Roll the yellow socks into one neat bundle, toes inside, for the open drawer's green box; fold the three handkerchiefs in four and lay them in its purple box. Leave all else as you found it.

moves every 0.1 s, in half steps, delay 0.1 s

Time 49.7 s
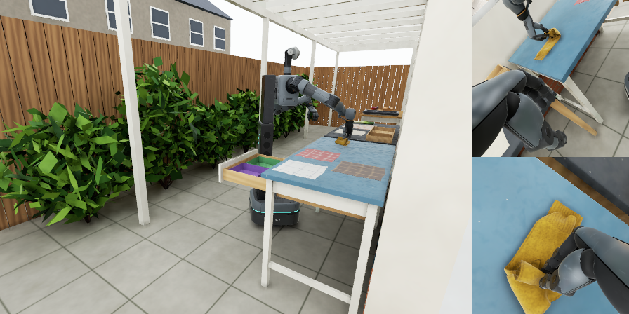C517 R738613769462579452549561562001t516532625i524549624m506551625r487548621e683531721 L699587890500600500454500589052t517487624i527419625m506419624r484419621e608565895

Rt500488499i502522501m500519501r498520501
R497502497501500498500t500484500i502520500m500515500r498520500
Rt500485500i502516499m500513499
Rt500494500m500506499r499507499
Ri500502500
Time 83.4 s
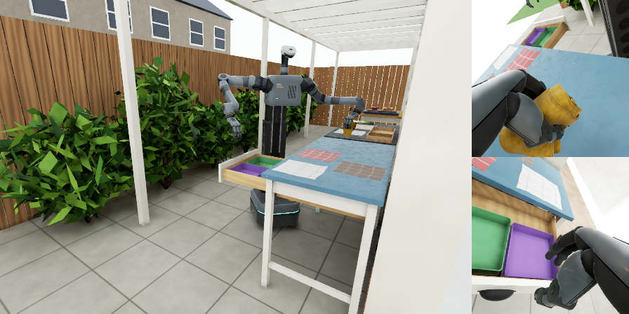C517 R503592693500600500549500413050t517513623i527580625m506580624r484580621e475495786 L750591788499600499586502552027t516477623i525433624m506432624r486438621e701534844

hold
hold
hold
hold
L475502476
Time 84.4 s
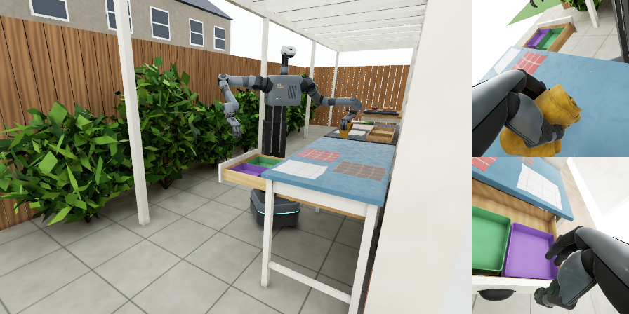C517 R503592692500600500549500413050t517513623i527580625m506580624r484580621e475495786 L731591767497600499585503552027t516477623i525433624m506432624r486438621e698539843

L405502407
L405502407498500504500
L403502411
L400502414
L395504420497500501500
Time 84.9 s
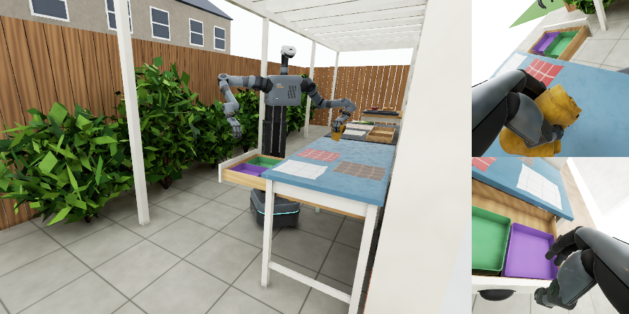C517 R503592692500600500549500413050t517513623i527580625m506580624r484580621e475495786 L704590742496600498585505552027t516477623i525433624m506432624r486438621e700545835

L389508429497500503500
L384512440
L381512449
L376514460499500502500
L372518469498500504500
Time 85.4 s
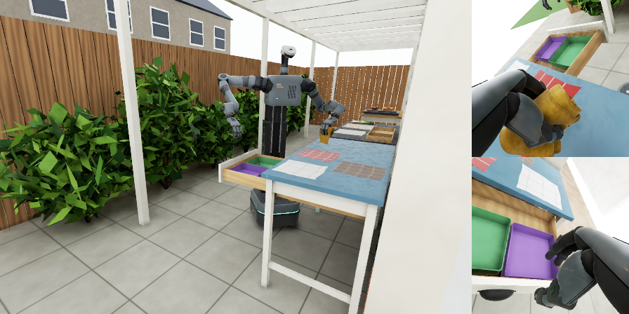C517 R503592693500600500549500413050t517513623i527580625m506580624r484580621e475495786 L672592725494600497585507552027t516477623i525433624m506432624r486438621e701552825

L371520477
L369522481497500501500e467540464
L368522483e458546460
L368520483497500501500e451548457
L371520482e444546454
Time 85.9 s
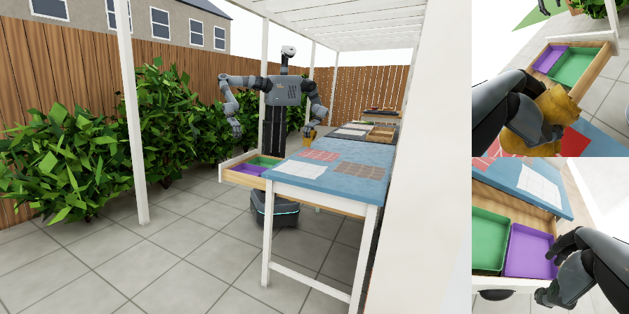C517 R503592692500600500549500413050t517513623i527580625m506580624r484580621e475495786 L633597717492600495585509552027t516477623i525433624m506432624r486438621e692564813

L371520482498500504500e435542453
L368520483e430538455
L368522483e426534453
L370522483497500501500e423528456
L373526482497500503500e426520453
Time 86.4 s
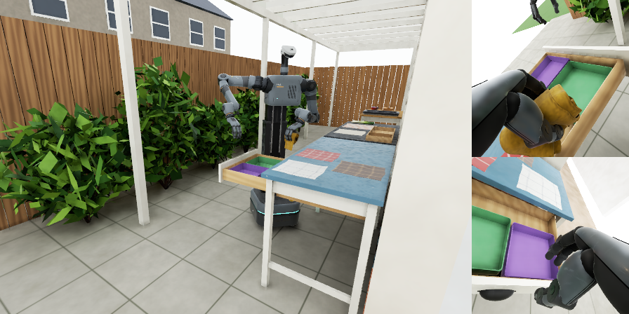C517 R503592692500600500549500413050t517513623i527580625m506580624r484580621e475495786 L600601712491599494585511552027t516477623i525433624m506432624r486438621e673574799

L375538481e457510434
L384554481e485500413
L413582484498500504500e504494415
L440610487e493494445
L464628487e472498475
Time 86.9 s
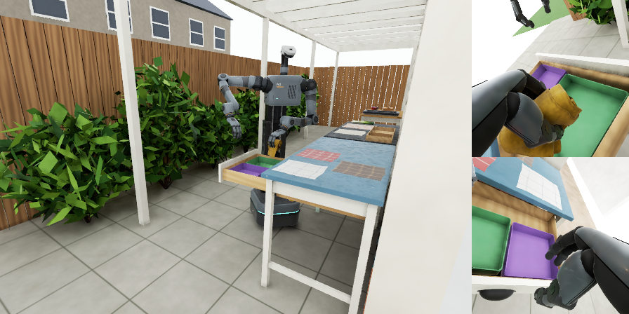C517 R503592692500600500549500413050t517513623i527580625m506580624r484580621e475495786 L570622707488599493585513551027t516477623i525433624m506432624r486438621e666574780

L475628487e459500484
L475610483e451500481
L470588478e445496476
L473564477498498499500e452492475
L479546482e464490472
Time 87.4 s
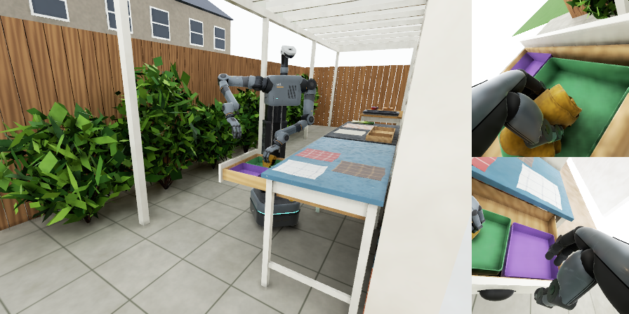C517 R503592692500600500549500413050t517513623i527580625m506580624r484580621e475495786 L562644702488599493585514551027t516477623i525433624m506432624r486438621e653573773

L484534487e475488472
L488524488t500501500e481490479
L494514493t500506500i501494501m500494501r499493502e489496489
Lt500516501i502482502m500483502r499483502
L502506501t500521500i502475500m500480501r497470500
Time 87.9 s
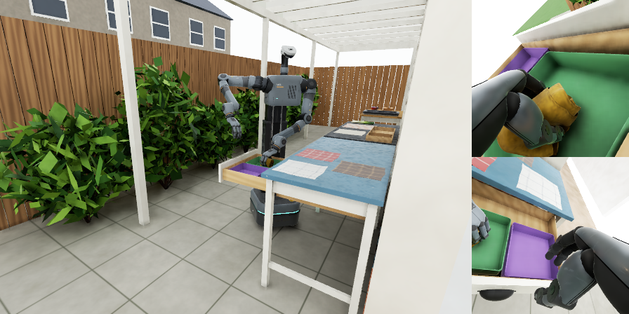C517 R503592692500600500549500413050t517513623i527580625m506580624r484580621e475495786 L559649700488599493585514551039t516482624i526426625m506427625r486431622e648571768

Lt500520499i502480499m500479499
Lt500511499i501489499
Lm500493499r499494499
hold
hold
hold
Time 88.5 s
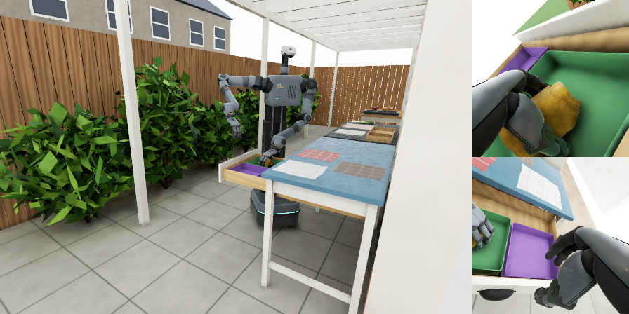C517 R503592693500600500549500413050t517513623i527580625m506580624r484580621e475495786 L559649700488599493585514551078t516501623i528406625m506406624r483406621e648571768

hold
hold
hold
hold
hold
hold
L499502502
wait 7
L501482498t501503500i500497500m500496500r500496500e518500494
L501460498t501505500i500495500m500495500r500495500e533500488
L500438500e538500492
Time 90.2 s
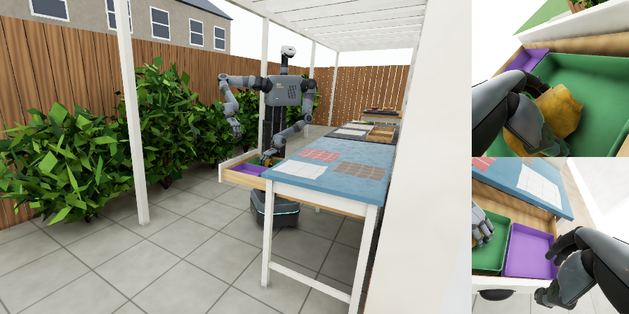C517 R503592692500600500549500413050t517513623i527580625m506580624r484580621e475495786 L559643700489599493585514551086t517505623i528402625m506402624r483402621e651572767

R505502498t500503500i500497500m500498500r500497500 L498422499500498500500t500495500i500503500m500504500r500504500e532502501
R527504492500496500500t500505500i500495500m500495500r500495500e498520499 L497424501502484501500t500488500i499510500m500511500r501511500e510508522
R554504486500492500500e497544497 L497432503504470500500t500487500i499511500m500512500r501512500
R579506477500492500500i500499500m500500501e497554486 L495422502503466499500t500488500i499511500m500512500r501512500e486504529
R597508472500492500500t500509500i500496500m500499500e497552466 L496406498503464499500t500487500i499511500m500512500r501512500e483508530
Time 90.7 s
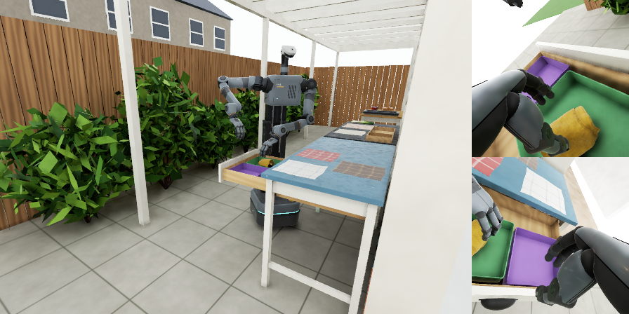C517 R517593689500600501554501416041t517518623i526576625m506577625r485575621e475503784 L559620700490599492572513568059t517491623i527415625m506415624r484416621e654573773

R605508469500492500500t500501500i500499500 L505402498503462499500t500489500i499511500m500511500r501511500e482508523
R607506468500492500500t500506499i500495499m500497499 L517404496503462499500t500499500i500500499m500501500r500504500e496502505
R607506470498492499500t500497500i500501500m500499500 L546426498503464499500t500495500i500502500m500501500r500503500e523502497
R605506469498490499500 L577452498503464497500t500499500i500504500m500503500r500502500e549502497
R607506470501490498500 L597480498503464497500t500499500i500503500m500502500e565500500
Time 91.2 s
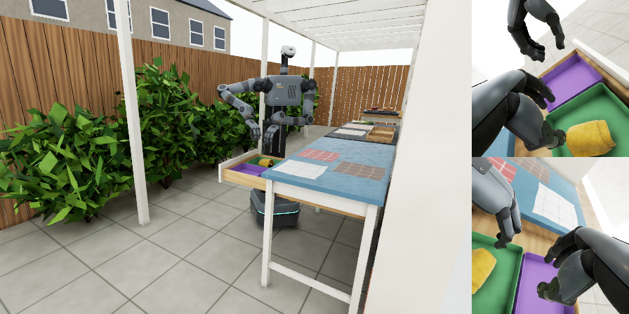C517 R545595681499600501560501420038t517520623i526574625m506575624r485575621e477521770 L571600700492599492543511590043t517482624i526423625m506423625r485424621e657574776

R607506470501492498500 L603500498503464499500t500495500i500505500m500503500e570498510
R607508470498492499500 L606508497503462499500t499500500i500501500m500501500e553500534
R607506470498490499500 L603508498505462498500t500496500i500503500e531504555
R604506471498490499500 L602510500505464498500t500501500i500501500
R604506471498492499500 L605510499503464497500
